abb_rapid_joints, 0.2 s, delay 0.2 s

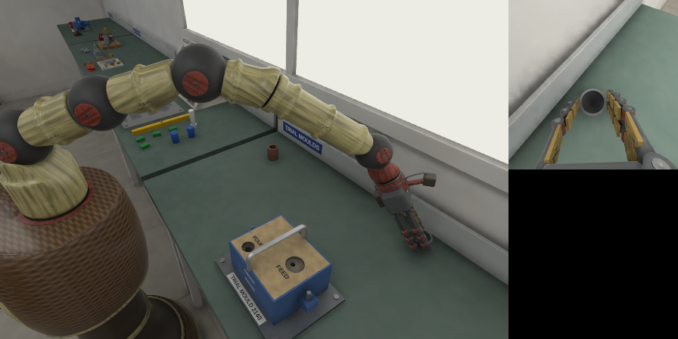R joints 54 70 -4 57 -22 26 -144, 558 -794 903, 17 -52 -83, -95 -31 0, 57. Torso joints 266. Camera -99 -801 1524, 62 51 -60, 61 -79 -5
MoveAbsJ [53.6,69.7,-4.3,57.5,-22.4,26.4,-144.2], vmax, fine, tool0;
g_MoveTo 57.3;
Set_torso [265.7];

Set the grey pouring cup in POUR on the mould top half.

MoveAbsJ [53.6,69.7,-4.4,57.4,-22.1,26.6,-144.5], vmax, fine, tool0;
g_MoveTo 44.4;
